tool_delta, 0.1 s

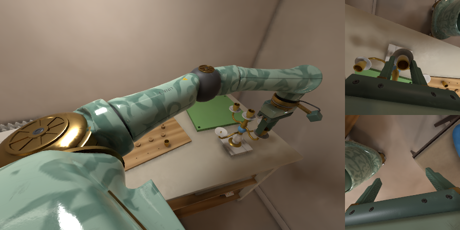R 440 618 -236, 0 100 0, 97 0 -25, 110. L 365 374 341, -1 100 0, -94 -1 -35, 38. Base. Head 50 41. Camera 1390, 0 66 75, 100 0 0

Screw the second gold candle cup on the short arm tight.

R500500500 L500501500500500500500
